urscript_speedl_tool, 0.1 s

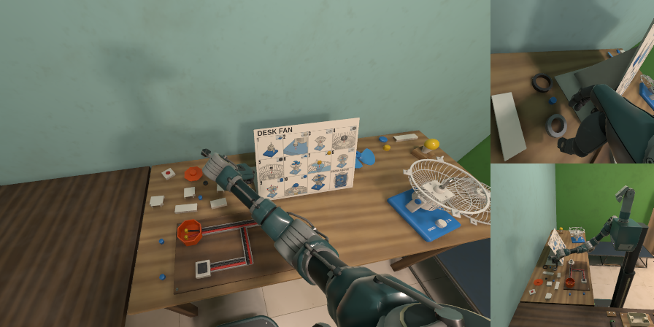R -20 668 477, -1 100 1, 76 0 65, 59, tips 15 10 124, 24 84 125, 7 84 125, -10 40 66, -21 39 59. Base. Camera 726, 0 75 66, 100 0 0

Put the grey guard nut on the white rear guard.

speedl(in_tool([0.009, -0.002, 0.108, 0.00, 0.00, 0.00]), a=5)
rq_move(97)
set_thumb([0.000, 0.000, 0.000])
set_index([0.000, 0.000, 0.000])
set_middle([0.000, 0.000, 0.000])
set_ring([0.000, 0.000, 0.000])
set_little([0.000, 0.000, 0.000])
set_base([0.000, 0.000, 0.00])
